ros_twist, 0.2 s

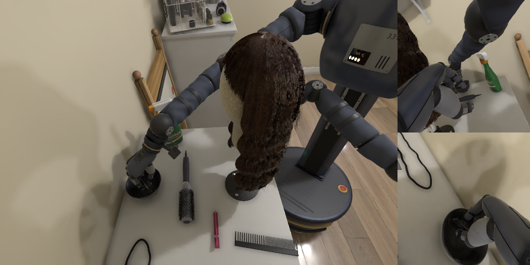R 791 -340 64, 11 5 -99, 98 -15 11, 2, tips 15 34 124, 16 57 126, 7 45 65, -10 42 57, -22 41 52. L 379 -234 178, 43 -55 -72, -69 32 -65, 18, tips 15 -24 125, 15 -71 125, 6 -43 74, -10 -41 65, -21 -39 59. Camera 870 60 659, -45 -53 -72, -70 71 -8

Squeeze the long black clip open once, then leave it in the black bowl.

right_twist: {linear: {x: 0.000, y: 0.005, z: -0.022}, angular: {x: 0.00, y: 0.00, z: 0.00}}
right_gripper: {position: 0.000}
right_thumb: {thumb_x: 0.000, thumb_y: 0.000, thumb_z: 0.000}
right_index: {index_x: 0.000, index_y: 0.000, index_z: 0.000}
right_middle: {middle_x: 0.000, middle_y: 0.000, middle_z: 0.000}
right_ring: {ring_x: 0.000, ring_y: 0.000, ring_z: 0.000}
right_little: {little_x: 0.000, little_y: 0.000, little_z: 0.000}
left_twist: {linear: {x: 0.000, y: 0.000, z: 0.000}, angular: {x: 0.00, y: 0.00, z: 0.00}}
left_gripper: {position: 0.018}
left_thumb: {thumb_x: 0.000, thumb_y: 0.000, thumb_z: 0.000}
left_index: {index_x: 0.000, index_y: 0.000, index_z: 0.000}
left_middle: {middle_x: 0.000, middle_y: 0.000, middle_z: 0.000}
left_ring: {ring_x: 0.000, ring_y: 0.000, ring_z: 0.000}
left_little: {little_x: 0.000, little_y: 0.000, little_z: 0.000}
